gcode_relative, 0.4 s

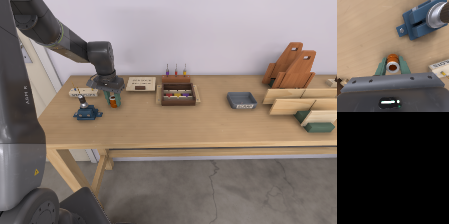R 408 -375 879, 0 0 -100, 87 50 0, 33. Base. Camera -192 -136 1362, 54 -51 -67, -68 -73 1

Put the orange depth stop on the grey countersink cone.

G91 G1 X0.1 Y-0.5 Z22.4 A0.0 B-0.1 C4.4 S22.6
